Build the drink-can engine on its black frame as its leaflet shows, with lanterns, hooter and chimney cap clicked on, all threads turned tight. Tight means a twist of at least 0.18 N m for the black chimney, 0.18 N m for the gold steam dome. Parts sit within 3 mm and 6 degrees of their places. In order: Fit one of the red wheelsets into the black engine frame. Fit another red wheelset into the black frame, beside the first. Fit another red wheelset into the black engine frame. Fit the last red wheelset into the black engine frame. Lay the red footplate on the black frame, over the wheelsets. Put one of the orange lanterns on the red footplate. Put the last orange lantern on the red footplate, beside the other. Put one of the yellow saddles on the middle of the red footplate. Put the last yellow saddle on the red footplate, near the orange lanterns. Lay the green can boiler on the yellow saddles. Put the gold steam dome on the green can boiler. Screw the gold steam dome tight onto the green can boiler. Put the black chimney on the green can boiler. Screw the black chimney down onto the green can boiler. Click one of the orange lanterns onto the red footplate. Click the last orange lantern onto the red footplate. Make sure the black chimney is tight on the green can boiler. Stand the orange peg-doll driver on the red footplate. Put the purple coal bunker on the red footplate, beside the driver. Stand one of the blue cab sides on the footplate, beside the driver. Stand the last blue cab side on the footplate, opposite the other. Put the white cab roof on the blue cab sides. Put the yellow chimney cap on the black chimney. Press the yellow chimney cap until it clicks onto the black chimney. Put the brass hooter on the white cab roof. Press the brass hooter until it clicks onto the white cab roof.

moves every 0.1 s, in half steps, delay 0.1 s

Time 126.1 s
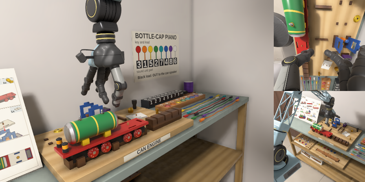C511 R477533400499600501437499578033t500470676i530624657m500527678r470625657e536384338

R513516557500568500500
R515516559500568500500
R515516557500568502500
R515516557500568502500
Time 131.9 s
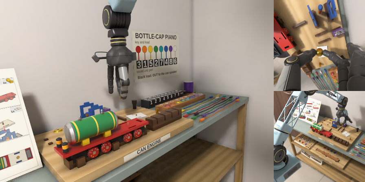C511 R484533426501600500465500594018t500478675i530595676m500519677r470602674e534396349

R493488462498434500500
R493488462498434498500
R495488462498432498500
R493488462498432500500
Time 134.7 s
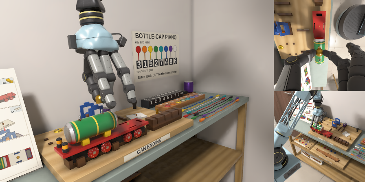C511 R475523370503600498567497426018t500478675i530595676m500519677r470602674e561381355

hold
R500508500504502506500
R504516500511500511500
R506518500515500513500
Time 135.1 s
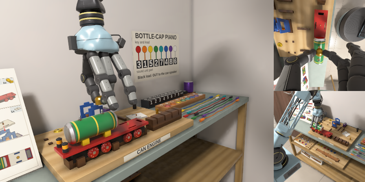C511 R475525370500600500569500427018t500478675i530595676m500519677r470602674e561381355

R504516500513500511500
R502510500507500507500
hold
hold
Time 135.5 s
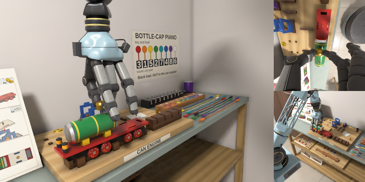C511 R475528370494600508568510428018t500478675i530595676m500519677r470602674e561378351

hold
R502500498500500498500
hold
R502498500500500498500
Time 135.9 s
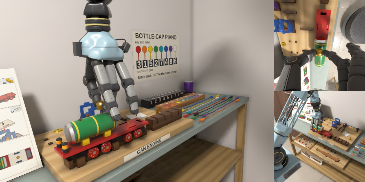C511 R475528370494600508569509428018t500478675i530595676m500519677r470602674e561378351

hold
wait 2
R500502500
R500504500
R500504500
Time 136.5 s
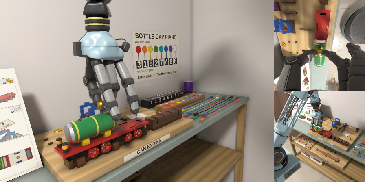C511 R476528370495600507569509428018t500478675i530595676m500519677r470602674e560378351

R500506500
R500508500
R500510500
hold
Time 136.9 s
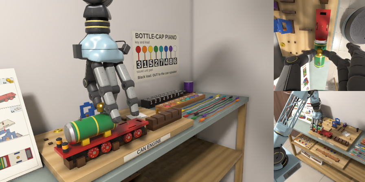C511 R475529370495600507569509428018t500478675i530595676m500519677r470602674e560379351

hold
hold
R498502502494510495500
R496502502485524491500
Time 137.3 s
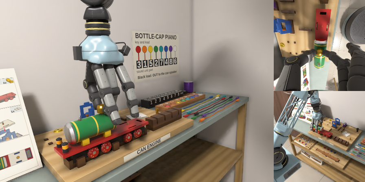C511 R475530370495600507568508427018t500478675i530595676m500520677r470602674e559379351

R496504502487554493500
R498504500494582498500
R500504498500598500500
R500504498500602500500t500525488m500460479
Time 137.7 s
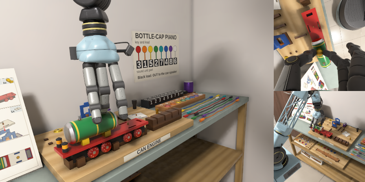C511 R475530370499600501529501404018t500479675i530595676m500520678r470602674e556381352

R500504498500604498500
R500504498500604500500
R500504500500604500500
R500504500500602500500
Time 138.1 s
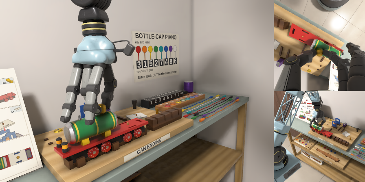C511 R475530370500600501454501411018t500479674i530595676m500520678r470602674e550377342

R500506500500602500500
R500506500500604500500
R500506502500604500500
R500506502500604500500
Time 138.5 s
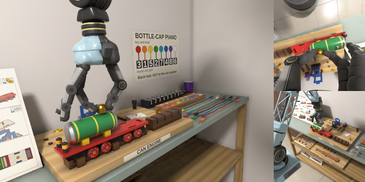C511 R475530369500600501405501467018t500479674i530595676m500520678r470602674e544375334

R502506502500604502500
R502506504500606502500
R502506504500608500500
R502506504502608500500
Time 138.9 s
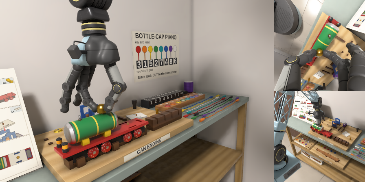C511 R475530369500600500410500543018t500479674i530595676m500520678r470602674e538375326

R502506504502608500500
R502506504502606500500
R504506504502604500500e464510455
R504506504502604500500
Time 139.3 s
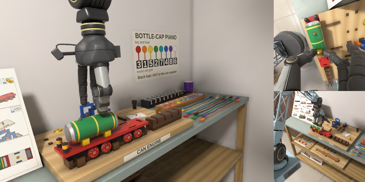C511 R474530369500600500467500594018t500479674i530595676m500520678r470602674e531375317

R504506504502604500500
R504506504502604500500
R504506504502604500500
R504506502502604500500
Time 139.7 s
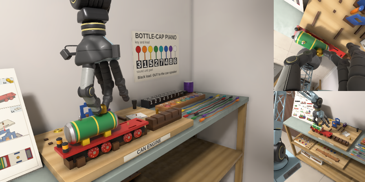C511 R475530370500600500542500591018t500479674i530595676m500520678r470602674e525377308

R504506502502598500500
R504506502502564498500
R504506502502526498500m500459478
hold
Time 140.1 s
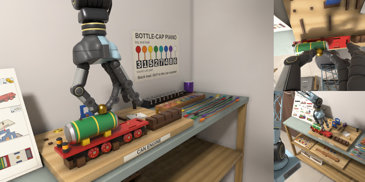C511 R475530370500600501584500553018t500479674i530595676m500520678r470602674e519380301

R504506500
Rt500521492m500466484r500506497
Rt500508497m500486495r500502499
Rt500499500m500499500r500499500
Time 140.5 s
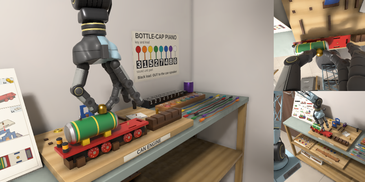C511 R475530370500600501585500553018t500479674i530595676m500520678r470604673e519380300

Rm500501500
Rr500498501
Rt500500499r500497502
Rt500498500i500505497m500503500r500501500
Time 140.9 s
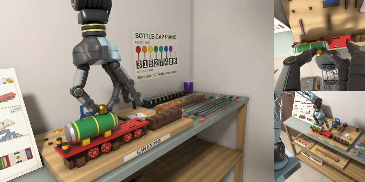C511 R475530370500600501585499553023t500476675i530595676m500522678r470602674e519381300

Rt500493500i500512494m500508500r500509494
Rt500490501i500520489m500510500r500512492
Rt500490501i500519488m500508500r500515489
Rt500491501i500515489
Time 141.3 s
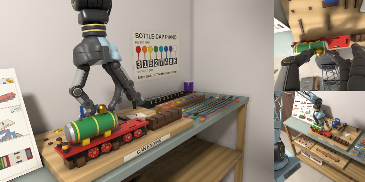C511 R475530370500600501585499553037t500470675i530611668m500530678r470607671e519381300

R500500500t500493501i500510492m500500501r500509493
Rm500498500r500505496
R500498500t500497501i500504497m500498500r500505496
R500496500500498500500
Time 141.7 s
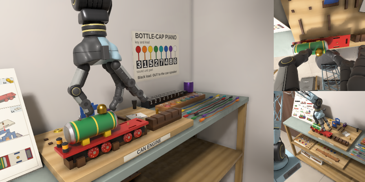C511 R475530370500600501585499553044t500463676i530623658m500531678r470616665e519381300

R500490500500490500500t500502501r500505496
R500486500500476500500t500505500r500505495
R500484500498444500500r500505495
R500484500498414500500r500505496
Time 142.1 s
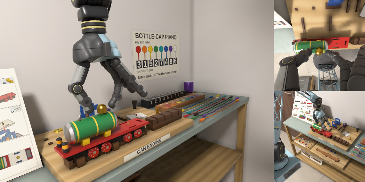C511 R475528370500600501577499564042t500465676i530625657m500530678r470620661e520379300

R500488502500400500500r500503497e531482532
R500494500500398500500r500505496e527486534
R500498498498398500500t500501500r500502498
R502500500498398500500
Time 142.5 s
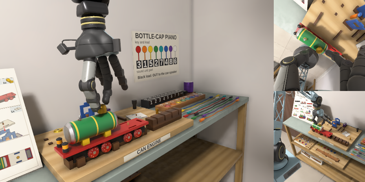C511 R475526370500600501513499599040t500467676i530625657m500530678r470624658e527375307

R502500502498398500500
R500498500500400500500
R498498500500400500500
R500498500498398500500
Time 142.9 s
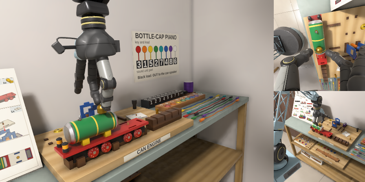C511 R475526370500600501441499581040t500467676i530625657m500530678r470625657e533373316

R502498500498398500500
R502498502500398500500
R500498500500398500500
R500500500498400500500
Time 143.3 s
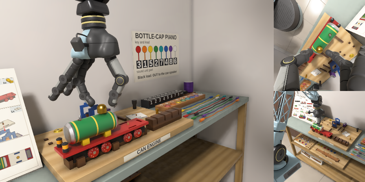C511 R475526370500600501401500516040t500467676i530625657m500530678r470625657e540372324

R500500500498400500500
R500500500500398500500e525506532
R500498500500398500500
R500498500500398500500
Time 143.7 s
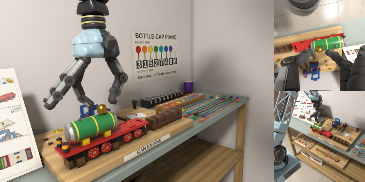C511 R475526370500600501418501443040t500467676i530625657m500530678r470625657e546373333

R500498502500398500500
R502500502500398500500
R500500500500400500500
R500504500498400500500
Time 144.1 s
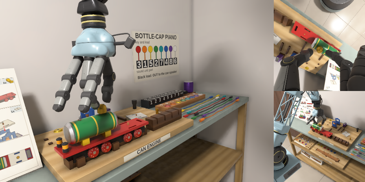C511 R475526370500600501480501402040t500467676i530625657m500530678r470625657e552375341

R500510500498398498500
R500512500500400500500
R500512500500402500500
R500510500500404500500
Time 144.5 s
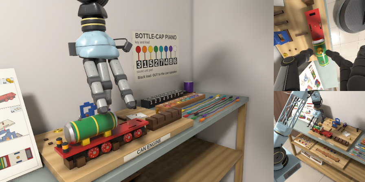C511 R475528370500600501553501415040t500467676i530625657m500530678r470625657e557380351

R500510500500404500500
R500508500500422500500
R502504500500460500500
R500502500
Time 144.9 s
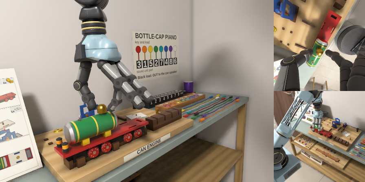C511 R475530370501600501593500462040t500467676i530625657m500530678r470625657e562385359

R498500498498500500500
hold
hold
Rt500504500m500497500
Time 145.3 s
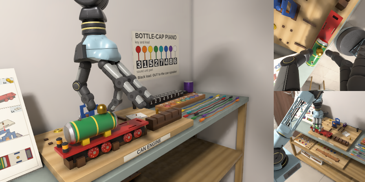C511 R475530370500600501593500464040t500467676i530625657m500530678r470625657e562386360

Rt500507500m500493500
Rt500510500m500490500
Rt500501500m500497500
Rt500508498i500498501m500490497r500498502
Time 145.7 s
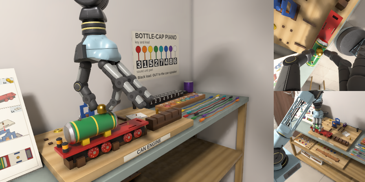C511 R475530370500600501593500463026t500474676i530625657m500523678r470625657e562386360

Rt500516494i500495504m500477490r500493506
Rt500525489i500493506m500464482r500493506
R500500500t500526488i500492506m500462480r500492506
R500500500500504500500t500526488i500492506m500462480r500492506
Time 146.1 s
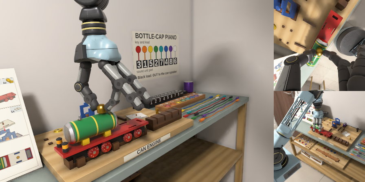C511 R475530370500600501593500463019t500478675i530619662m500520677r470619662e562386360

R498502500500514502500i500492506r500492506
R498502500500534502500i500492505m500462480r500492505
R498502498500566500500i500492505r500492505
R498504498500590500500i500492505r500492505
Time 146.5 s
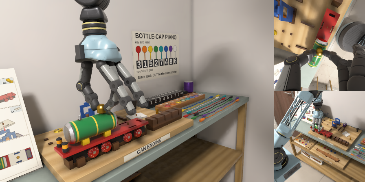C511 R475530370500600500585500447018t500478675i530608669m500520677r470608669e562385359

R498502498502598500500i500492505r500492505
R500502498500600500500i500492504r500493504e464478453
R498504500500602500500
R498504500500604500500
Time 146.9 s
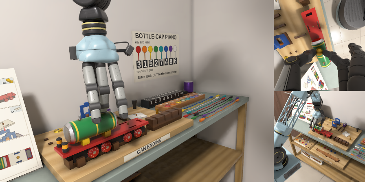C511 R475530370500600500528501404018t500478675i530599675m500520677r470600675e556380350

R498502500502604500500i500497501
R500504498500604500500
R500504498500604500500
R500504500500604500500
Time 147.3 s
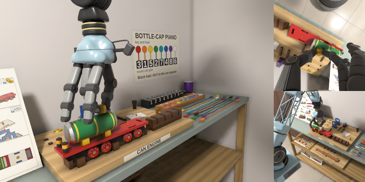C511 R475530370500600501453500412018t500478675i530595676m500520677r470599675e549377341

R498504500500604498500
R500504500500604498500
R500504500502604500500
R500504500502604500500
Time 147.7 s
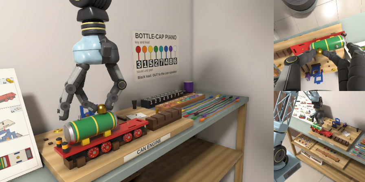C511 R475530370500600500405500469018t500478675i530595676m500520677r470599675e543375333

R500504500500604500500
R500504500500604500500
R500504500500604500500
R500504500502604500500
